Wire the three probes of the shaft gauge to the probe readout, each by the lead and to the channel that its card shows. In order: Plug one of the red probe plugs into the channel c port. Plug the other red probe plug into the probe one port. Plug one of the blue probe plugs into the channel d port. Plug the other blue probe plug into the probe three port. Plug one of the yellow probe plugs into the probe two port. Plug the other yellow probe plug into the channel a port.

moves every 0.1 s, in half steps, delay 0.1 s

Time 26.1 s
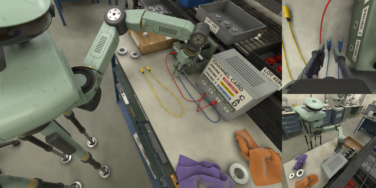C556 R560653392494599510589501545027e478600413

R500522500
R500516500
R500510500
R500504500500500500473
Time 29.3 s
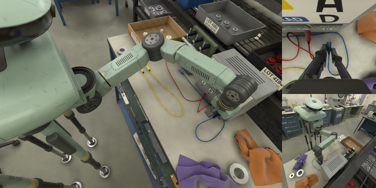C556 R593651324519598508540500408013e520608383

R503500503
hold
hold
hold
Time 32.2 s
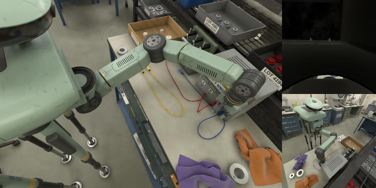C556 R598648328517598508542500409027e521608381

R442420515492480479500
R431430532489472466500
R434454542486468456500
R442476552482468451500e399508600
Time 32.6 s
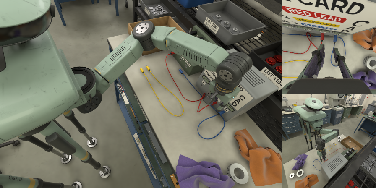C556 R584633333538592506556483419027e505600396

R452488554480468452500e400526593
R459498560480468452500e402536582
R461500566478464453500
R459502578474458459500
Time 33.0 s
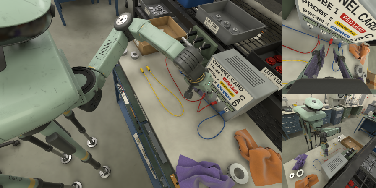C556 R576632344564577506561455435027e489604410

R458504586469450469500
R462506591467446491500
R469504588467446515500
R478504577471450532500e497486497
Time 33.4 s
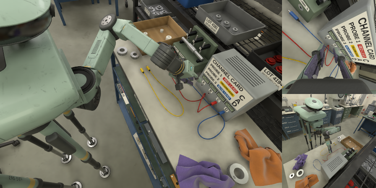C556 R567632364569570517572435476027e469612421

R483506568474452540500e515478490
R486508561479456542500
R486510561481458541500
R490518564481458541500
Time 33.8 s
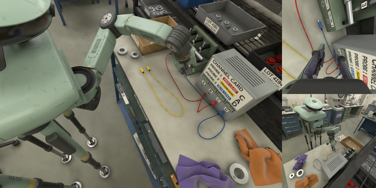C556 R564634376544587521588453508027e471609420

R494530570483458541500
R506552568487462533500
R515566563491468522500
R518560542496480512500
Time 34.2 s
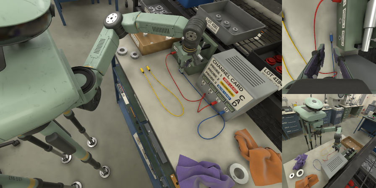C556 R564642390514597518590480539027e476607417

R515542522
R509520507
hold
R503502501
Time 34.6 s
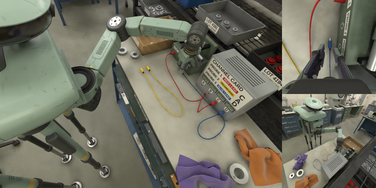C556 R566649395510598518588483544027e479611418

hold
hold
hold
R503508501
R506516500
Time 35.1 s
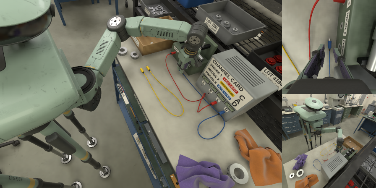C556 R566650395510598518588483544027e479611418

R506524500
R502524499
R500524500
R500520500501502502500
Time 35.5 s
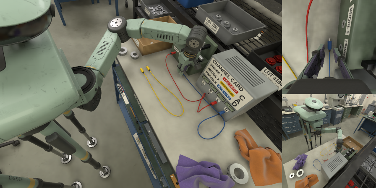C556 R567655395510598518588483544027e480614418

R500518500500502504500
R498512501496500506500e503494497
R496508500493500511500e507480491
R495504498492500518500e517482487
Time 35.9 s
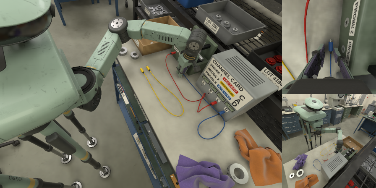C556 R567658395505599516589488543027e481613417

R497504497492500518500
R497504499492500514473
R497502499496500508500
hold
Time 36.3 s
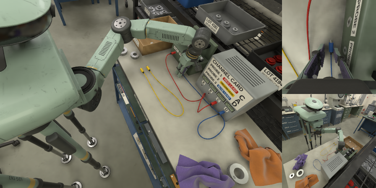C556 R566659394495599511590500544024e484612416

hold
hold
hold
hold
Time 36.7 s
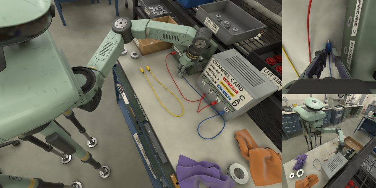C556 R566659394495599511590500544013e485612415

hold
R500498500
R500484500500506500500
R498468501500518500500
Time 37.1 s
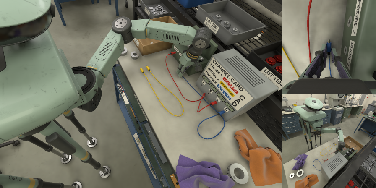C556 R566658394495599511591500542013e484612415

R493458498500544500500
R487458499500572500500
R480468499500584500500e469490509
R476478498500586500500e459480509
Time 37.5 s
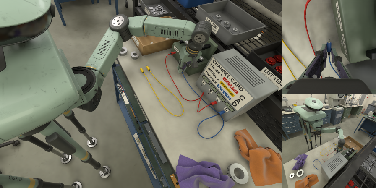C556 R564649394501599513600499499013e480609416

R473488495500588500500e458492514
R470494494501588502500e460508517
R467502497499588503500e461526521
R470506499499588503500e455514517
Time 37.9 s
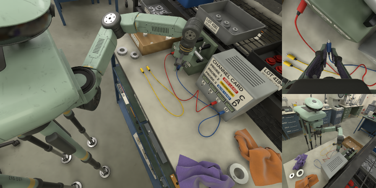C556 R557648393508599510580500440013e471610420

R487512505498584501500e467506510
R509514512500572500500e491510505
R527512515500544500500
R532506516500516500500
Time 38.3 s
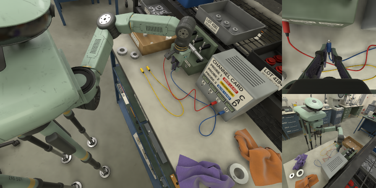C556 R558650395511599505542500409013e468612421

R522500509
hold
R503500501
hold
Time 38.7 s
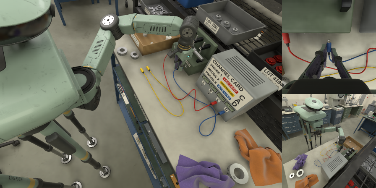C556 R561650396511599505541500409013e471612421

R500500500
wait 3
R508498504500502504500
R514494508498502507500
R515496507
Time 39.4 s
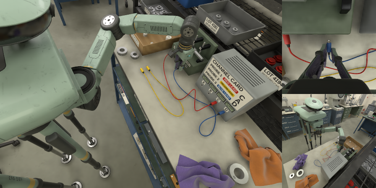C556 R562650397510599504540500408013e471612420

R514498508
R513500506
R513500506
R513500506
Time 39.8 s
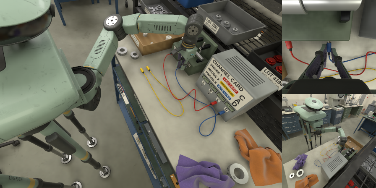C556 R565650398508600504540500408013e475611419

R513498506500500500500
R515500505
R515500507
R517500506
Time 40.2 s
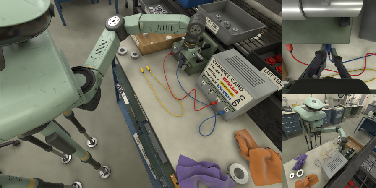C556 R566650399506600503540501408013e477611418

R518500508
hold
hold
hold
R510504505506500487500
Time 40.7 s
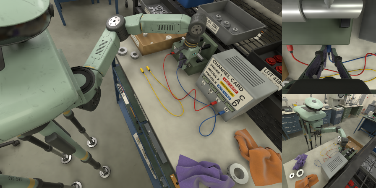C556 R566650399505600503540501408013e478611418

R507504502506500483500
R507504502505500485500
R510502503
R512500504
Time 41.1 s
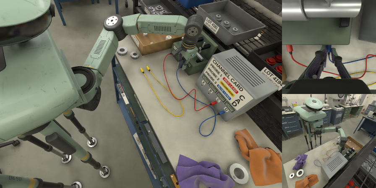C556 R566650399512599506540501408013e475612419

R512500504
R512500504
hold
hold
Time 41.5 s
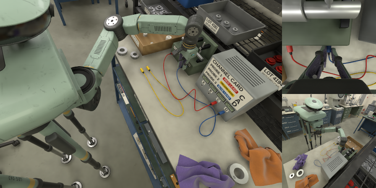C556 R567650399511599506540501408013e475612419

R504500500501500497500
R497500499502502499500
hold
R497500499
R497500499498500501500
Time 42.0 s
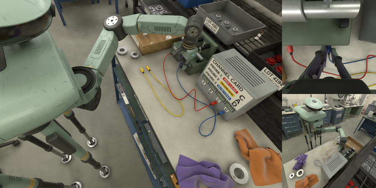C556 R567650399512599507540501408013e475612419

hold
hold
R499500498500500500514
R499498498
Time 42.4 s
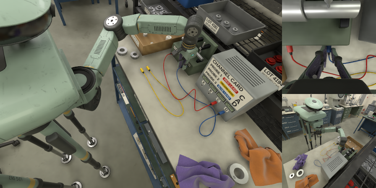C556 R567650399512599506540501408013e475612419

R496490500
R489476498
R471450492501492497500
R456430485502480495500
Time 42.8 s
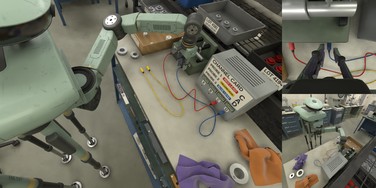C556 R564645399513599507542501409027e473609419

R441432486504460483500
R435450492505442473500
R428470497502434465500
R430484501497432463500
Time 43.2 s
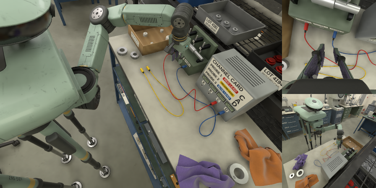C556 R551634396526595517571493430027e455602420

R429498503488428468500
R429506505481424477500
R436516505476424494500
R443522507476428509500
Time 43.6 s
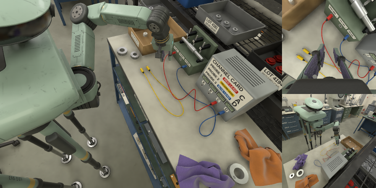C556 R537634397533592523592474471027e440602420

R452530508475434520500
R456534508478436526500
R458544507481442529500
R460552508485446527500
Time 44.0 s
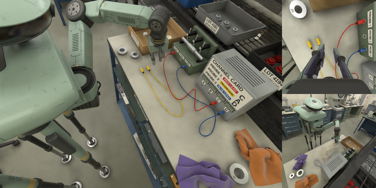C556 R526642399506598516596490526027e438597417

R469548508490462519500
R481534505495482508500
R487520500499494503500
R494508500500498500500
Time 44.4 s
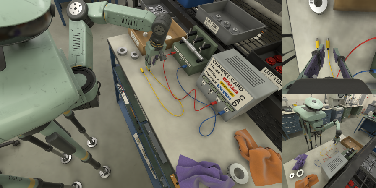C556 R521649400495599511590500543027e438597418

hold
hold
hold
R499516498500498500500
R499532498
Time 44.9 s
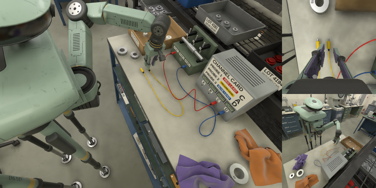C556 R521650400495599511590500544027e438598418

R499538498
R500530500
R500522500
R500516500
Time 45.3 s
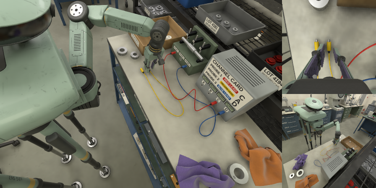C556 R521656399494599511590500544027e438600419

R500508500
R500504500500500500473
hold
hold
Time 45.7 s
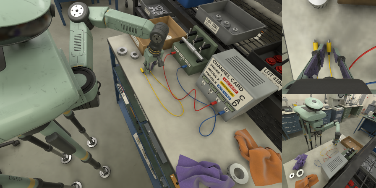C556 R521659399495599511590500544027e438601419

hold
hold
hold
hold
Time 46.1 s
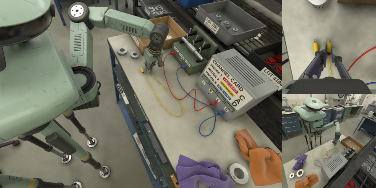C556 R521659399495599511590500544013e438601419

hold
R500496500
R503482501500504500500
R507464502500512500500
